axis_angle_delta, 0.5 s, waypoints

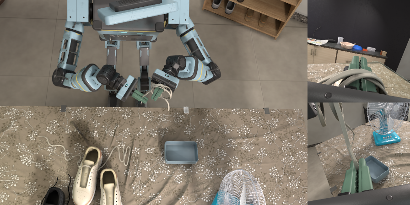R 544 78 328, 45 85 -28, 88 -47 1, 3. L 594 112 461, 87 -49 9, -49 -87 0, 2. Camera 1219 -3 1694, -44 8 -90, 2 100 8

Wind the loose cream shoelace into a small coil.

right position: 0.9 1.0 -4.9; rotation: 0.71 0.69 -0.17 23.1; gripper: 0.0
left position: -0.3 -2.2 -0.2; rotation: 0.08 -0.11 0.99 1.2; gripper: 0.6
